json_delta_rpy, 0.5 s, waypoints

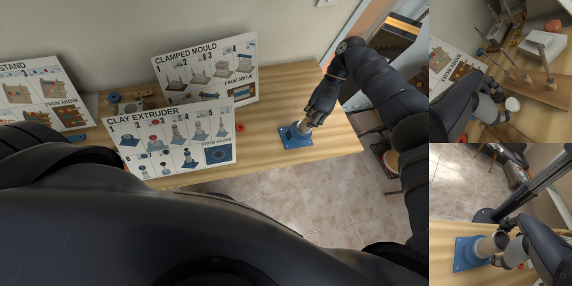R 539 -221 177, 0 1 -100, -100 6 0, 51, tips 15 14 125, 24 79 126, 6 80 126, -10 40 66, -21 39 60. L 91 657 64, 1 0 -100, -98 20 -1, 28, tips 15 -17 125, 15 -76 126, 6 -43 75, -10 -40 66, -21 -39 59. Base. Head 18 68. Camera 104 19 759, 36 11 -93, 31 -95 0

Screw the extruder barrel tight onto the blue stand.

{"right": {"position": {"x": -0.4, "y": -1.4, "z": 0.9}, "rotation": {"roll": -0.6, "pitch": 0.3, "yaw": 4.7}, "grip": 0.47, "thumb": {"thumb_x": 0.0, "thumb_y": 5.0, "thumb_z": 0.0}, "index": {"index_x": 0.0, "index_y": -5.0, "index_z": 0.0}, "middle": {"middle_x": 0.0, "middle_y": -6.0, "middle_z": 0.0}, "ring": {"ring_x": 0.0, "ring_y": 0.1, "ring_z": -0.4}, "little": {"little_x": 0.1, "little_y": 0.3, "little_z": 0.1}}, "left": {"position": {"x": -0.1, "y": -0.6, "z": 0.7}, "grip": 0.30, "thumb": {"thumb_x": 0.1, "thumb_y": 0.4, "thumb_z": 0.1}, "index": {"index_x": 0.0, "index_y": -0.1, "index_z": 0.0}, "middle": {"middle_x": 0.0, "middle_y": -0.4, "middle_z": -0.2}, "ring": {"ring_x": 0.0, "ring_y": 0.1, "ring_z": -0.1}, "little": {"little_x": -0.6, "little_y": 0.2, "little_z": 0.3}}, "base": {"forward": 0.1, "left": 0.0, "turn_left": 0.0}}
